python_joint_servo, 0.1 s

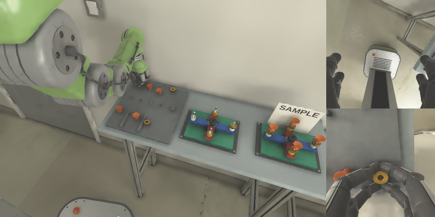R joints -1 31 11 49 145 105 78, 630 -193 24, 7 -3 -100, 34 94 0, 0, tips 19 -6 146, 18 5 146, -18 6 146, -18 -6 145. L joints -17 -34 83 65 117 151 -125, 416 95 168, 0 0 -100, 17 -98 0, 126, tips 18 74 147, 18 -74 147, -18 -74 147, -18 74 147. Torso joints 817. Base. Camera -157 -431 721, 67 10 -74, 15 -99 0
right.servo_j([-0.022, 0.537, 0.189, 0.863, 2.531, 1.837, 1.363])
right.gripper.move(0.000)
right.move_thumb(0.019, -0.006, 0.146)
right.move_index(0.018, 0.005, 0.146)
right.move_middle(-0.018, 0.006, 0.146)
right.move_ring(-0.018, -0.006, 0.145)
left.servo_j([-0.300, -0.598, 1.445, 1.141, 2.050, 2.632, -2.188])
left.gripper.move(0.126)
left.move_thumb(0.018, 0.074, 0.147)
left.move_index(0.018, -0.074, 0.147)
left.move_middle(-0.018, -0.074, 0.147)
left.move_ring(-0.018, 0.074, 0.147)
torso.move(0.817)
base.move(0.000, 0.000, 0.000)

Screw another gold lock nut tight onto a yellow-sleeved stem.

right.servo_j([-0.022, 0.532, 0.197, 0.870, 2.524, 1.849, 1.357])
right.move_thumb(0.018, 0.004, 0.141)
right.move_index(0.018, -0.010, 0.138)
right.move_middle(-0.018, -0.008, 0.139)
right.move_ring(-0.018, 0.008, 0.139)
left.servo_j([-0.300, -0.599, 1.445, 1.142, 2.050, 2.632, -2.188])
